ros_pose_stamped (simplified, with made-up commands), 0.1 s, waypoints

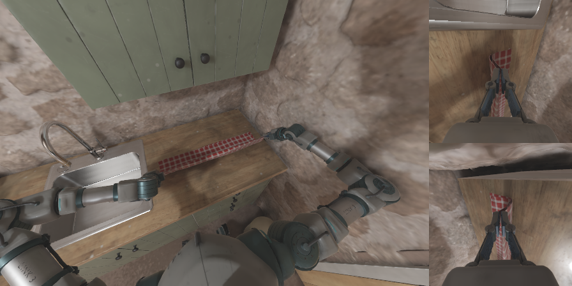R 503 -522 1027, 63 3 -77, -77 -3 -63, 3. L 468 132 1031, 64 2 -77, 77 4 64, 3. Base. Head -20 52. Camera 73 -29 1684, 58 -21 -79, -34 -94 0
right_pose: {position: {x: 0.5027, y: -0.5216, z: 1.0275}, orientation: {x: -0.680, y: 0.651, z: -0.233, w: 0.244}}
right_gripper: {position: 0.0026}
left_pose: {position: {x: 0.4676, y: 0.1317, z: 1.0314}, orientation: {x: 0.651, y: 0.680, z: 0.243, w: 0.236}}
left_gripper: {position: 0.0026}
base: {forward: 0.0000, left: 0.0000, turn_left: 0.000}
head: {pan: -0.350, tilt: 0.899}

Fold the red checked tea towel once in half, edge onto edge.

right_pose: {position: {x: 0.4596, y: -0.5243, z: 0.9832}, orientation: {x: -0.693, y: 0.659, z: -0.200, w: 0.211}}
right_gripper: {position: 0.0047}
left_pose: {position: {x: 0.4243, y: 0.1297, z: 0.9860}, orientation: {x: 0.661, y: 0.691, z: 0.211, w: 0.205}}
left_gripper: {position: 0.0049}
base: {forward: 0.0006, left: -0.0001, turn_left: 0.000}
head: {pan: -0.346, tilt: 0.900}
